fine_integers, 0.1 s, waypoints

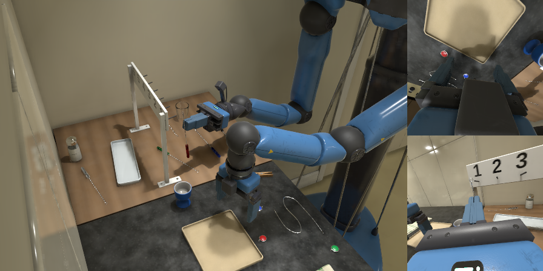R 584 -285 177, 99 -4 16, -4 -100 0, 0. L 636 -50 66, 0 0 -100, 0 -100 0, 94. Base. Camera 1152 336 796, -56 -55 -62, -71 71 1
58415,-28509,17666,20153,-421,23661,41,63552,-5005,6587,-31412,3,2,9400,0,0,0

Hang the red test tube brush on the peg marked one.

58994,-28758,17482,20155,-416,23655,26,63575,-5018,6572,-31412,4,1,9400,9,18,4
